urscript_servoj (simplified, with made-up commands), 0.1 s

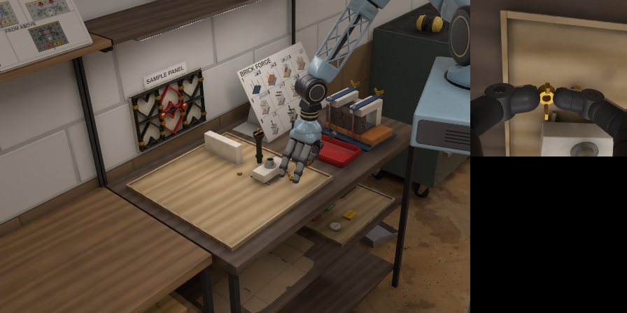R joints 61 78 39 111 -95 35 -28, 552 -224 63, 2 6 -100, 28 96 6, 12, tips 0 -21 158, 30 104 172, 0 14 160, -30 100 174. Torso joints 856. Base. Camera 59 1307 1052, 38 -77 -51, -91 -42 -5
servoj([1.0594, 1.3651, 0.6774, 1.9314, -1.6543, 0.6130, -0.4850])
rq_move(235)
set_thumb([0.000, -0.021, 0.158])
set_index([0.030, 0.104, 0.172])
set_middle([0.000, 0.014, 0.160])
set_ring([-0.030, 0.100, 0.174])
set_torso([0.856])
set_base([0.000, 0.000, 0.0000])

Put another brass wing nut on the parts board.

servoj([1.0170, 1.4073, 0.6769, 1.9478, -1.7538, 0.6266, -0.3107])
rq_move(255)
set_thumb([0.000, -0.017, 0.156])
set_middle([0.000, 0.009, 0.158])
set_ring([-0.030, 0.101, 0.173])
set_torso([0.854])
